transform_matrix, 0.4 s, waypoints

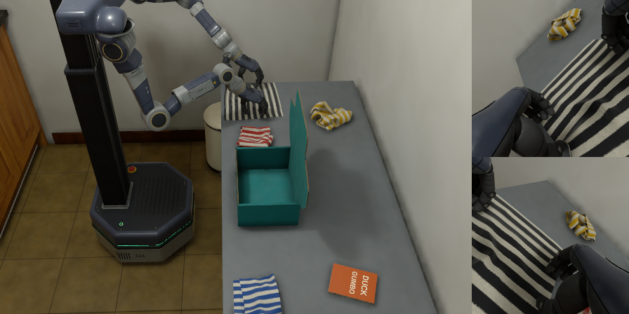R 543 -62 825, 3 1 -100, 99 14 3, 42, tips 15 18 124, 21 75 126, 4 75 126, -13 76 122, -28 77 109. L 538 130 825, 3 0 -100, -99 13 -3, 43, tips 15 -18 124, 21 -75 125, 4 -76 125, -13 -76 122, -28 -78 109. Base. Camera 448 -1612 2044, 1 72 -69, 100 -2 0
right matrix: -0.140 0.990 0.030 0.543 0.990 0.140 0.008 -0.062 0.003 0.031 -1.000 0.825; gripper: 0.042; thumb: 0.015 0.018 0.124; index: 0.021 0.075 0.126; middle: 0.004 0.075 0.126; ring: -0.013 0.076 0.122; little: -0.028 0.077 0.109
left matrix: -0.128 -0.991 0.033 0.538 -0.992 0.128 -0.004 0.130 0.000 -0.034 -0.999 0.825; gripper: 0.043; thumb: 0.015 -0.018 0.124; index: 0.021 -0.075 0.125; middle: 0.004 -0.076 0.125; ring: -0.013 -0.076 0.122; little: -0.028 -0.078 0.109
base: 0.000 0.000 0.000

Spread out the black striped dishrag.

right matrix: -0.140 0.990 0.031 0.542 0.990 0.140 0.007 -0.062 0.003 0.031 -1.000 0.817; middle: 0.004 0.075 0.125
left matrix: -0.128 -0.991 0.035 0.538 -0.992 0.127 -0.004 0.131 -0.001 -0.035 -0.999 0.817
